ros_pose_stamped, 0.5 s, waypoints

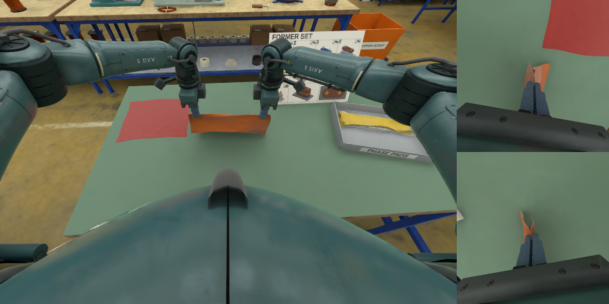R 561 -124 990, 1 0 -100, -100 3 -1, 2. L 568 115 990, 0 -1 -100, 100 -4 0, 2. Base. Head 0 55. Camera 101 0 1419, 57 0 -82, 0 -100 0
right_pose: {position: {x: 0.5608, y: -0.1239, z: 0.9899}, orientation: {x: -0.696, y: 0.718, z: -0.004, w: 0.001}}
right_gripper: {position: 0.0020}
left_pose: {position: {x: 0.5682, y: 0.1150, z: 0.9897}, orientation: {x: 0.719, y: 0.695, z: -0.002, w: 0.004}}
left_gripper: {position: 0.0019}
base: {forward: 0.0000, left: 0.0000, turn_left: 0.000}
head: {pan: -0.002, tilt: 0.962}

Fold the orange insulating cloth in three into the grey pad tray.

right_pose: {position: {x: 0.5564, y: -0.1235, z: 1.0517}, orientation: {x: -0.696, y: 0.718, z: -0.003, w: 0.000}}
right_gripper: {position: 0.0032}
left_pose: {position: {x: 0.5635, y: 0.1152, z: 1.0529}, orientation: {x: 0.718, y: 0.696, z: -0.001, w: 0.002}}
left_gripper: {position: 0.0030}
base: {forward: 0.0000, left: -0.0001, turn_left: 0.000}
head: {pan: 0.000, tilt: 0.961}
